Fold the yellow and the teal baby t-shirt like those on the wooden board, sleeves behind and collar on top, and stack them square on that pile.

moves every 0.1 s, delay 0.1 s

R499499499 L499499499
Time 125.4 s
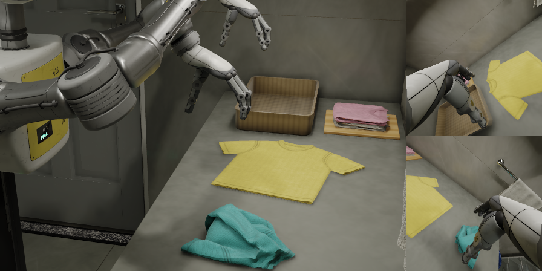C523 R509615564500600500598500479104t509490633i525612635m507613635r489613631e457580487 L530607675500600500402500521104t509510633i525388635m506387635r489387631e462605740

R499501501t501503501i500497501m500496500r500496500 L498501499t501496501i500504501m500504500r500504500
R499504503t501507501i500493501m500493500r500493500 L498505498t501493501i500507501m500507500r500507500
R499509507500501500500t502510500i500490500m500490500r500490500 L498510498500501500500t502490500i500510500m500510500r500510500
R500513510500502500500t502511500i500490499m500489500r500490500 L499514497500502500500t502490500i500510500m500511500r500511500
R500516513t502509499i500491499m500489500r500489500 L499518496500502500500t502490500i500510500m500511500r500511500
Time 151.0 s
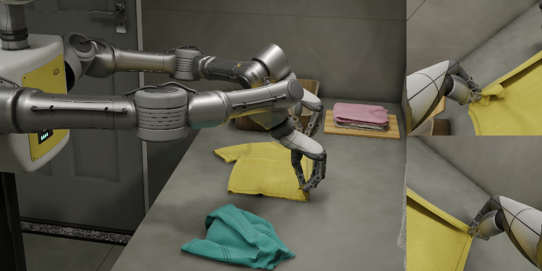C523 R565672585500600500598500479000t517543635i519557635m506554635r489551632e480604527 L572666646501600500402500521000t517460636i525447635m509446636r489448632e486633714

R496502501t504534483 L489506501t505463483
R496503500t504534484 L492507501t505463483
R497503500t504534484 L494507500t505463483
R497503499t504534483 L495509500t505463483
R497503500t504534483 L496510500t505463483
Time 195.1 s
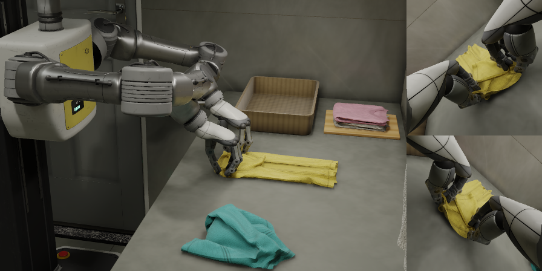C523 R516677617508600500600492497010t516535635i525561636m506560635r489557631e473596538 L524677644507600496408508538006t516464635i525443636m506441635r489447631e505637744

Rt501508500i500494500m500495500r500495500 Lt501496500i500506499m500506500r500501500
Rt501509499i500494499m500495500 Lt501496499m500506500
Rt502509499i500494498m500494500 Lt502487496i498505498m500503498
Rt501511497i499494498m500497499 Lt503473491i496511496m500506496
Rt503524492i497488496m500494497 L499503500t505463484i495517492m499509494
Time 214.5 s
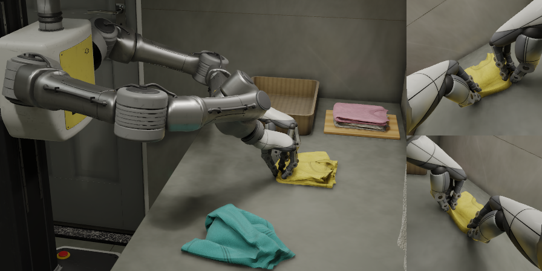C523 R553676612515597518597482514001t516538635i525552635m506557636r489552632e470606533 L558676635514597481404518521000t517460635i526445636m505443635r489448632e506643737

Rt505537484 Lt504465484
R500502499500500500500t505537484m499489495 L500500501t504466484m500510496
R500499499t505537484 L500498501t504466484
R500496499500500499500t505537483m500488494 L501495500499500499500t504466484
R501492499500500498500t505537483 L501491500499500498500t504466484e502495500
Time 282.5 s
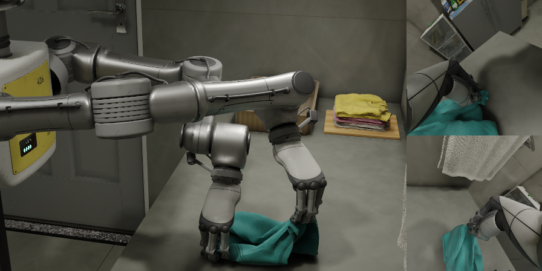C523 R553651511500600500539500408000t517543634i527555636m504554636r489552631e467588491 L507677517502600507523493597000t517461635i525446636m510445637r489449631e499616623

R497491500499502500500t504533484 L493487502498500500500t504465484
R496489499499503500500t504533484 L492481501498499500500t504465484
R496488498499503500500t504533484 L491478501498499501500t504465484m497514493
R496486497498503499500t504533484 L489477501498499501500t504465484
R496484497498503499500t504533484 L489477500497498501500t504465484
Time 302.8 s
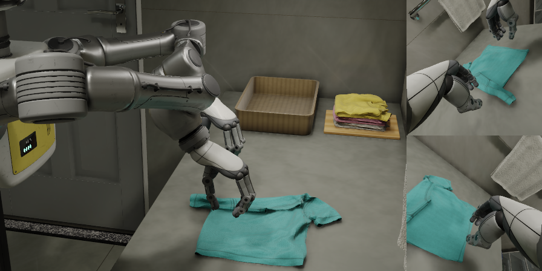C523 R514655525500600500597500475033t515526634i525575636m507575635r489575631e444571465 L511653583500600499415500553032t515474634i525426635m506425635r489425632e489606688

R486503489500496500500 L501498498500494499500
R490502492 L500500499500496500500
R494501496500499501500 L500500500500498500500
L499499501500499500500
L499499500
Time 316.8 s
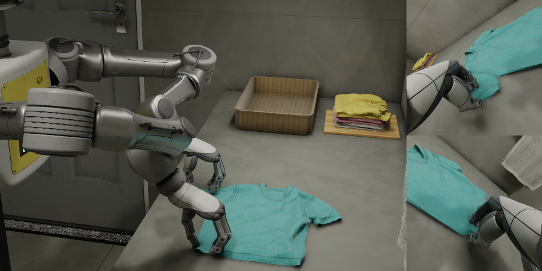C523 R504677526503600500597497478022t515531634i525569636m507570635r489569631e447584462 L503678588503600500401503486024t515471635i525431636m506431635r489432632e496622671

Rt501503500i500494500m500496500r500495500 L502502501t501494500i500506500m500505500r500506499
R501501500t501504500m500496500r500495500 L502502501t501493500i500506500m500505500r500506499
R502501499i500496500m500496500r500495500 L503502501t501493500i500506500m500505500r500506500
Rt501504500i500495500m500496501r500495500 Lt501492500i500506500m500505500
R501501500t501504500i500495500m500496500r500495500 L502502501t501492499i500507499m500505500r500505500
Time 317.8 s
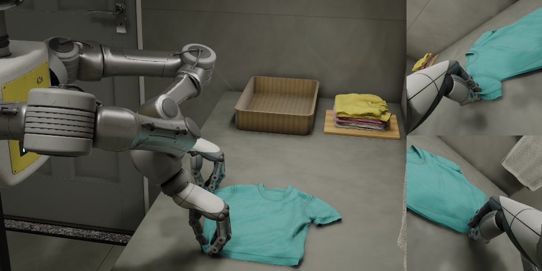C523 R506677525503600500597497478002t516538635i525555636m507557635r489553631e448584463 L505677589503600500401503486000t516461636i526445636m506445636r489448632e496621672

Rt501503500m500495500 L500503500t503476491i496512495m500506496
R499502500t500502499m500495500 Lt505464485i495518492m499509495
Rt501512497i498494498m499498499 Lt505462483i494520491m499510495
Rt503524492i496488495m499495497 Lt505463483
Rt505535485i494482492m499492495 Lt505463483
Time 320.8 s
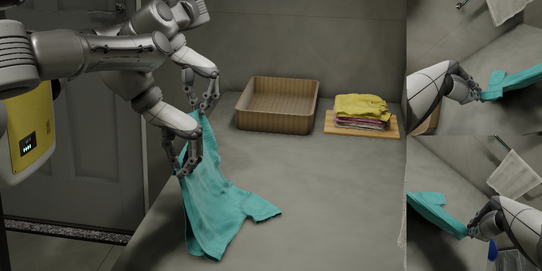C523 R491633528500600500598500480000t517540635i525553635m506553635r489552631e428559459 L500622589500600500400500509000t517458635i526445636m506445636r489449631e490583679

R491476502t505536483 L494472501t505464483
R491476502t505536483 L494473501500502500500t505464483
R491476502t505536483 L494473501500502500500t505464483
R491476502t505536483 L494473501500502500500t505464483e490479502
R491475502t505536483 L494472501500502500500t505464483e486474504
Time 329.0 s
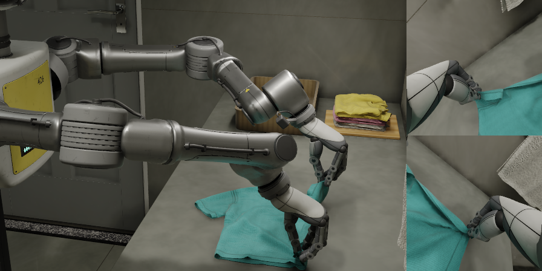C523 R553671511500600500598500480000t517540635i525553635m506553635r489552631e457592472 L574661568500600500402500521000t517458635i526445636m506445636r489449631e501610651

Rt505536483 Lt505464483
Rt505536483 Lt505464483
Rt505536483 Lt505464483
Rt505536483 Lt505464483
Rt505536483 L498498501t505464483
Rt505536483 L497497501500499500500t505464483
Rt505536483 L494495502500498500500t505464483e501496500
Rt505536483e503500504 L491494502500498500500t505464483
R499498501t505536483 L489493503500497500500t505464483
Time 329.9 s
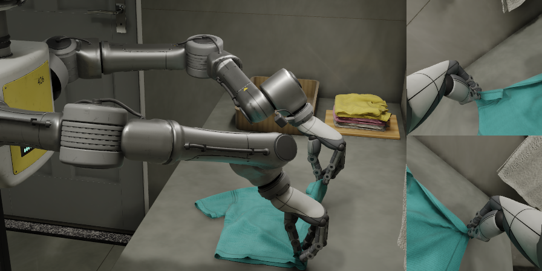C523 R553671511500600500598500480000t517540635i525553635m506553635r489552631e457592472 L572659569501600500402500518000t517458635i526445636m506445636r489449631e501608652

R499498501t505536483 L487493503500496500500t505464483
Rt505536483 L486494504500496500500t505464483
Rt505536483 L486496504500496500500t505464483
Rt505536483 L485498503500496500500t505464483
R498499501t505536483 L484500503500496501500t505464483
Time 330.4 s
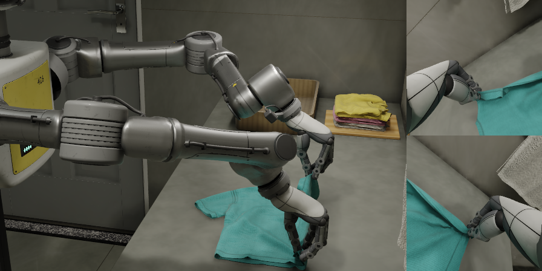C523 R553671511500600500598500480000t517540635i525553635m506553635r489552631e458591472 L565657571501600500401501511000t517458635i526445636m506445636r489449631e500607656

R497499501t505536483 L485501504500496501500t505464483
R496499501t505536483 L485502504500496500500t505464483
R496499501t505536483 L484502503500496500500t505464483
R496499501t505536483 L484503503500496501500t505464483
R496500501t505536483 L486503503500496501500t505464483e500501501
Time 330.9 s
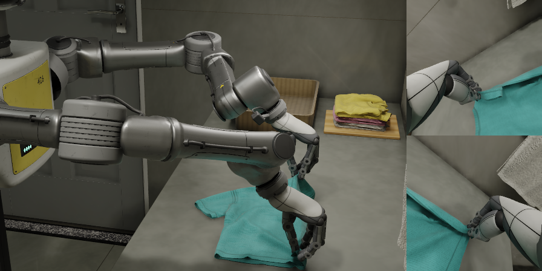C523 R552671511500600500598500480000t517540635i525553635m506553635r489552631e457591472 L557659572500600499400500503000t517458635i526445636m506445636r489449631e500608659

R496500501t505536483 L486504503501496500500t505464483
R496500501t505536483 L487505503501496500500t505464483
R496500500t505536483 L487506503500496500500t505464483
R496500501t505536483 L488507503500496500500t505464483
R496501501t505536483 L488509503500496500500t505464483
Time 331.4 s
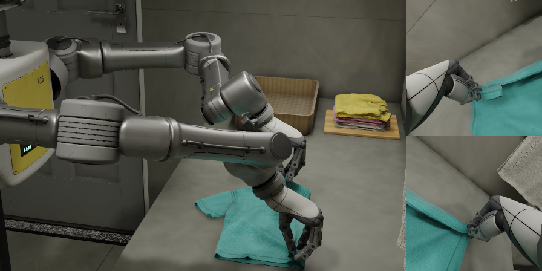C523 R550672511500600500598500480000t517540635i525553635m506553635r489552631e457591471 L551661574501600500400501497000t517458635i526445636m506445636r489449631e500609660

R497501501t505536483 L488511502500496501500t505464483
R497502501t505536483 L489511502500496501500t505464483
R497502501t505536483 L490511502500497500500t505464483
R497502501t505536483 L491511502500497500500t505464483e500504499
R497502501t505536483 L492511502t505464483e500504499
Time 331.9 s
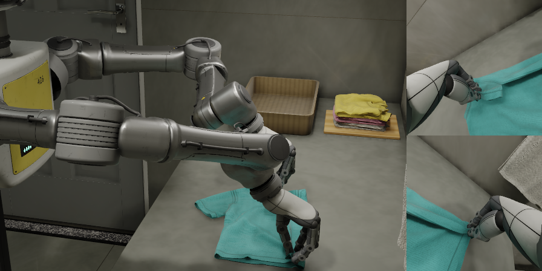C523 R549673512500600500598500480000t517540635i525553635m506553635r489552631e456591471 L545668575500600500401500489000t517458635i526445636m506445636r489449631e499613660

R497503501t505536483 L492511502501498500500t505464483
R497504501t505536483 L493512502t505464483
R497504501t505536483 L494511501500499500500t505464483
R498503500t505536483 L495509501500499500500t505464483
Rt505536483 L496507501500499500500t505464483
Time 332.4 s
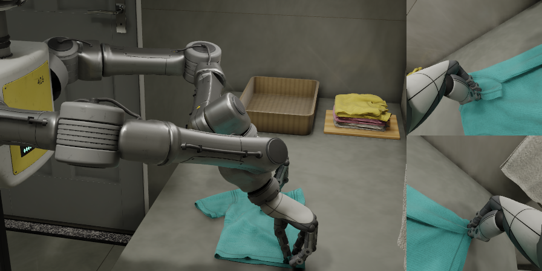C523 R548676512500600500598500480000t517540635i525553635m506553635r489552631e456592470 L542674575500600500401500487000t517458635i526445636m506445636r489449631e499617660

R499501500t505536483 L498504501t505464483
R499500501t505536483 Lt505464483
Rt505536483 Lt505464483
Rt505536483 Lt505464483
Rt505536483 L499499500t505464483
R498499500t504533485i495483492m499494496r500501500 L498499500t504468485i494518492m500509495r500498500
R497499501t501517493i498497498m500504499r500509501 L497499500t501485493i498504497m500497498r500489501
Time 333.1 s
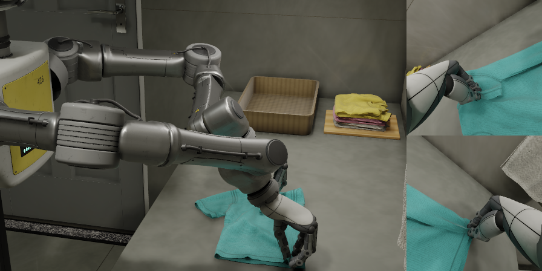C523 R548676512500600500598500480000t517540635i525553635m506553635r489552631e456592470 L542676575500600500401500486000t517458635i526445636m506445636r489449631e499618660

R496499501t499495498i501514500m500515501r500522502 L497499500t498509499i499487500m500485500r500478501
R496499501t497484500i500520501m501520501r500522500 L496499500t497520500i496478500m500481500r500476500
R497499500t497481500i500521499m500519501r500516500 L496499500t496524500i498480499m500484499
R497499501t498487500i499513499m500510500r500506499 L496499500t498514500i498486500m500490500
R496499501t499496500i499504499r500502499 L496499500t499504500i499495500
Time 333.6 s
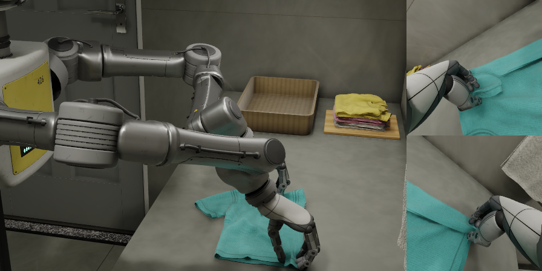C523 R547676512500600500598500480027t515529634i526572636m507572635r489574632e456592470 L540676575500600500401500486030t515473635i526427636m507427635r489424632e499618660

R496499501t500500501 L496499500t500499500
R496499501 L496499500i500501500
R496499501t500501500 L496499500
R496499501 L496499500
R496499501 L496499500
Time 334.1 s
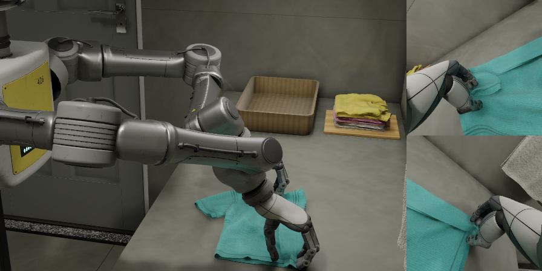C523 R545676512500600500598500480035t514525634i525576635m506576635r489576631e455591469 L539676575500600500401500486038t514476634i525422636m507422635r489422632e499618660

R496499501 L496499500
R496498501 L496499500
L497499500
hold
hold
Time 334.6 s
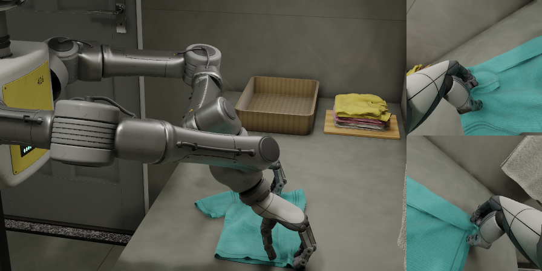C523 R544676513500600500598500480035t514525634i525576635m506576635r489576631e455590469 L537676575500600500401500486038t514476634i525422636m507422635r489422632e499618660

R498495500t500501500m500499500r500499500 L499495500t500499500i500502500m500502500r500502500
R498490501t500503499m500499500r500497500 L498489500t500498500m500501500r500504500
R497484501t501508499i500497500r500495500 L497484501t501489498i500506499m500503499r500506500
R496481501t499500500i500501500m500501500r500499500 L496481501t500498500i500502500m500502500r500501500
R491479503t500503500i500498500m500499500r500498500 L492480501t500495499i500504499m500503499r500502500e501488499
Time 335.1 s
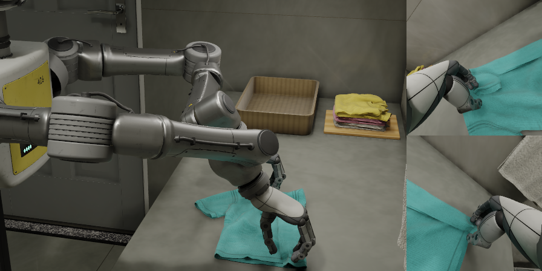C523 R543671513500600500598500480029t515530633i525575635m506575635r489573631e454589468 L537671575500600500401500486029t515471633i525426635m506424635r489427632e499616660

R486479504t499496500i500500501r500503500 L487480500t499504501i500499500m500501500r500498500e501486499
R480479505t500498500i500499500m500499500 L482480499
R476482506 L479482498
R474486506 L477487497t500501500
R474490507 L476491496500499500500
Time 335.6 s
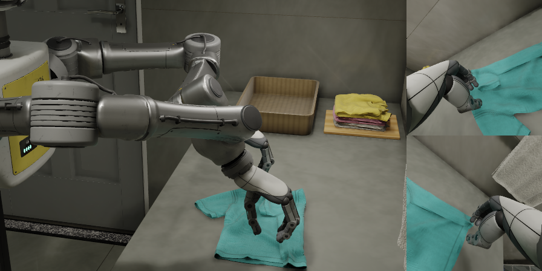C523 R533661515501600500598499480031t515527634i525574635m506574635r488575631e447580464 L527661574501600500401501486031t515473634i525426635m506426635r489425632e499610660

R474493507 L475494496
R474495507e493491497 L475495496500498500500e502490492
R476497507 L476497496e501480490
R479498507 L478498496500499501500e501480491
R483499505 L483498497500499501500e500483491
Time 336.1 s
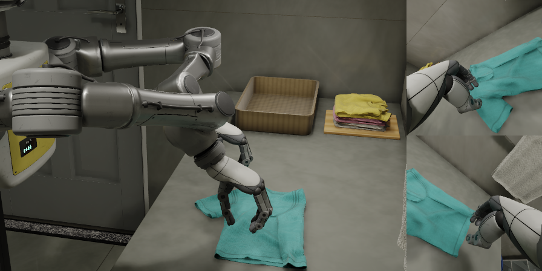C523 R521659518501600500598499480031t515527634i525574635m506574635r488575631e443576462 L516659572501600500401501484031t515473634i525426635m506426635r489425632e500605657

R488499504 L488498498e500486494
R493500502
L498499501
hold
hold
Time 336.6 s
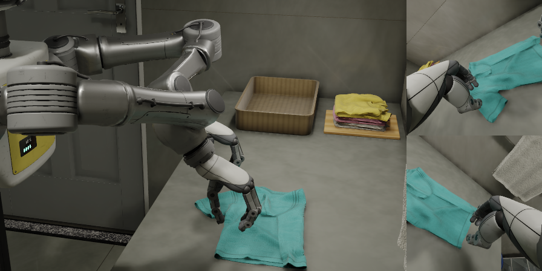C523 R517659520500600500598500480031t515527634i525574635m506574635r488575631e442574461 L512659571500600500401500483031t515473634i525426635m506426635r489425632e500599655

R498501501 L497501499500499500500e500497495
R497503502 L494504498e500494493
R495507502 L492507498500499500500e500493492
R494510503 L490509498500499500500e501500492
R493513503 L489512497500498500500e502506491
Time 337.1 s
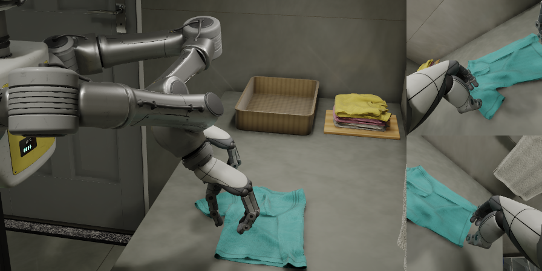C523 R516662520500600500598500480031t515527634i525574635m506574635r488575631e443575461 L509662570500600500402500481031t515473634i525426635m506426635r489425632e500597652

R493515503 L489515497500498500500
R494515503 L490516497500498500500
R495516503 L491516498500498500500
R495517502 L493517498
R496517502 L495517499500499500500
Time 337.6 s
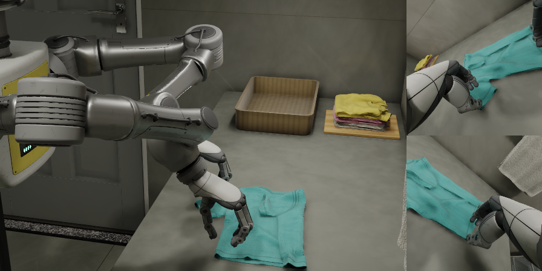C523 R513671521500600500598500480031t515527634i525574635m506574635r488575631e445580461 L504671569500600500402500478031t515473634i525426635m506426635r489425632e501604647

R497515502 L496515499
R498514502 L496514500
R499510501 L497511501
R498507501 L498507501
R499503501 L499503500
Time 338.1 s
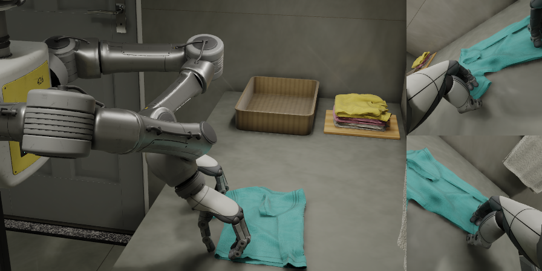C523 R512677522500600500598500480031t515527634i525574635m506574635r488575631e447584462 L503678568500600500403500477031t515473634i525426635m506426635r489425632e501609646

hold
Li500499501m500499501
hold
Rm500500501r500499500 Lt500499501i501500501m500500501r500503500
R499501500t501504501i500497501m500496501r500495500 L500502501t501496500i501503500m500504500r500506500
R500501500 L501502501t501495500i500505500m500505500
R501502500t501504500i500496500m500495500r500495500 L501502501t501494500i500505500m500505500r500506500
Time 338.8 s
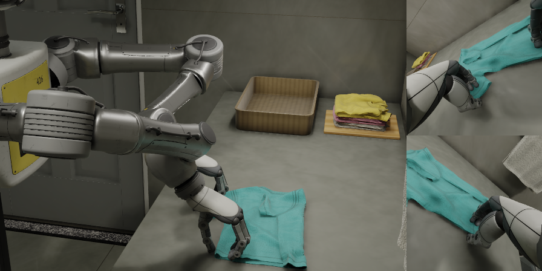C523 R513677522501600500598499480026t515530635i525572636m506572635r489572631e447584462 L503678568501600500403501477025t515470634i525429635m506429635r489430632e501609646

R501502500t501505500i500494500m500495500r500495500 L501502501i500505500m500505500r500506500
R501502500t501505500i500494500m500495500r500495500 L501502501t501496500i500505500m500505500r500506500
R501502500i500495500m500495500r500495500 L501502501t501495500i500505500m500505500r500506500
R500502500t501505500i500494500m500495500r500495500 L501502501i500505500m500505500r500506500
R500502500t501505500i500494500m500495500r500495500 L501502501t501496500i500505500m500505500r500506499
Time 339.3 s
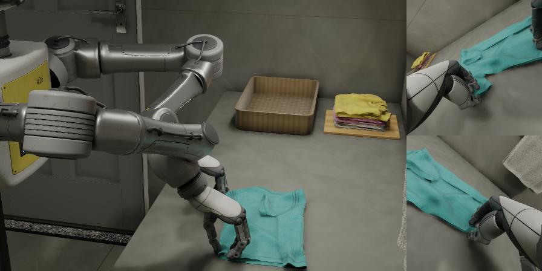C523 R514677522501600500598499480014t516535635i525566636m506565635r489565631e447584462 L504678568501600500403501477012t516464634i525435635m506436635r489438632e501609646

R500502500t501505500i500494500m500496500r500495500 L501502501t501496500i500505500m500505500r500506499
R500502500t501505500i500494500m500495500r500495500 L501502502t501496500i500505500m500505500r500506500
R501502500t501505500i500494500m500496500r500495500 L501502502t501495500i500505500m500505500
R501502500t501505500i500493499m500495500r500495500 Lt501495500i500505500m500505500r500504500
R501502500t501506500i500493499m500495500r500495500 L501502501t501495500i500505500m500505500
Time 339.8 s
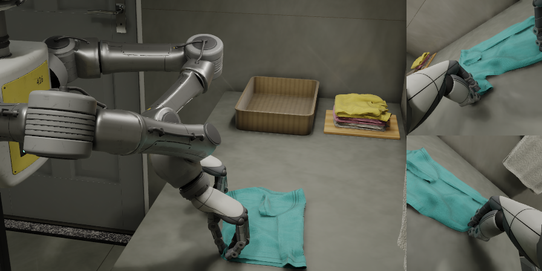C523 R515677521500600500598500480000t517541635i525557636m506558635r489556631e448585462 L505678569501600500403501477000t517459635i525443636m506443635r489447632e501609647

Rt501505499i500497499m500495500r500495500 L501502501t501494500i500506499m500505500
R500502500t501503499m500494500 Lt501495499i500503499m500501500r500501500
Rt502513496i498494498m500497498 L500502501t502483494i498509497m500504498
Rt503526491i497488496m499495497 Lt504470488i496516494m499509496
Rt505537484i495482492m499492495 Lt505461482i494519491m499511495
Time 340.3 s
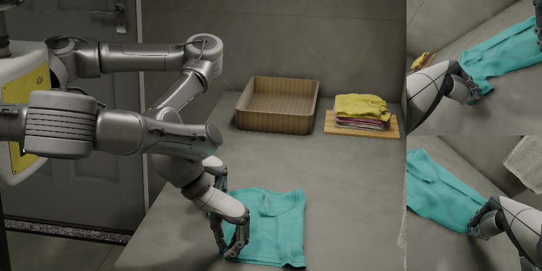C523 R515677521500600500598500480000t517541636i525555636m507555635r489552631e448585462 L506678569500600500403500477000t517458636i527447635m507446635r489449631e501609648

Rt505539482i495480491m499491495 Lt505462482
Rt505538482m500490495 Lt505463482i492516492
Rt505537482 Lt505464483i492517492
Rt505537482 Lt505464482i493519491m499511494
R499502501t505537482 Lt505464482
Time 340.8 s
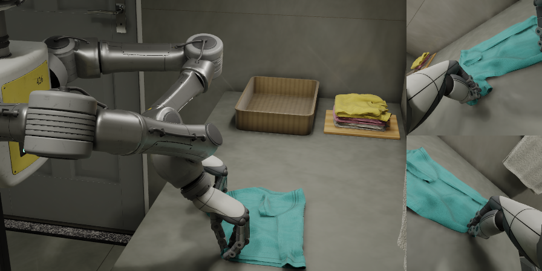C523 R515677521500600500598500480000t517543635i526554636m508555636r489551631e448585462 L506678569500600500403500477000t517456635i526446636m507446636r489449631e501609648

Rt505537482 Lt505464482
Rt505537482 Lt505464482
Rt505537482 L499501501t505464482e501498500
R499501501t505537482 L499499501500501500500t505464482
R498499500t505537482 L500496501500502500500t505464482
R497497500t505537482 L500491501500504500500t505464482
R497495500t505537482 L501486501500505500500t505464482
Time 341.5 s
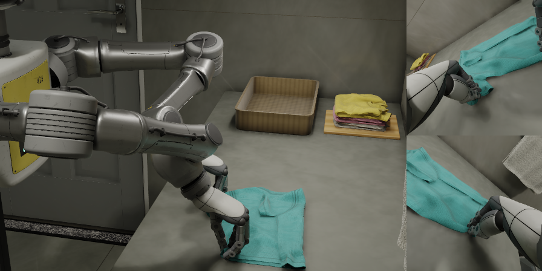C523 R515677521500600500598500480000t517544635i526554636m508556636r489551631e448584462 L506677569500600500402500479000t517456635i526446636m507446636r489449631e501607648

R497494500t505537482 L502484501500506500500t505464482
R498494500500500501500t505537482 L503484501500507501500t505464482
R500494500501500502500t505537482 L506484501499508502500t505464482
R501495500501500502500t505537482 L509484501499508502500t505464482
R501496500501500502500t505537482 L511485501500508502500t505464482
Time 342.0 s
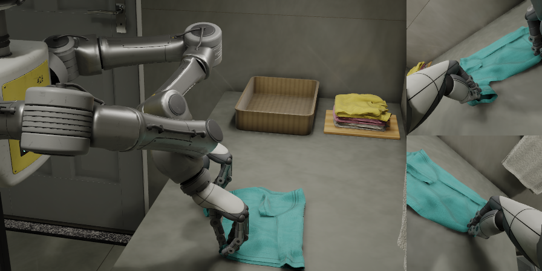C523 R515674521498600501598502480000t517544635i526554636m508556636r489551631e446583462 L509668569498600500400498493000t517456635i526446636m507446636r489449631e500601654

R501496500500500502500t505537482 L511486500500508503500t505464482
R501496499500500503500t505537482 L512489499500508503500t505464482e497489509
R502497499501500503500t505537482 L513490499500508502500t505464482e497491507
R502497499501500503500t505537482e502499503 L513491499500507503500t505464482
R503497500500500503500t505537482 L514492499500506503500t505464482
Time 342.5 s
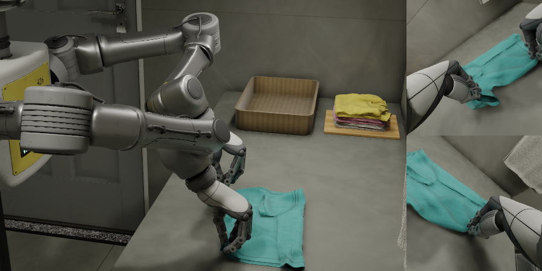C523 R516673520492600502598508480000t517544635i526554636m508556636r489551631e446582462 L516662568493600501401492508000t517456635i525446636m507446636r489449631e499595659

R504497500500500503500t505537482 L515493499499506503500t505465482
R504499499501500503500t505537483 L515494498500506503500t505465482
R503499499501500502500t505537483 L514495498500506502500t505465482
R503498499500500502500t505537482 L512496498500505502500t505465482
R502498500t505537482m498489494 L509498499500503501500t505465482
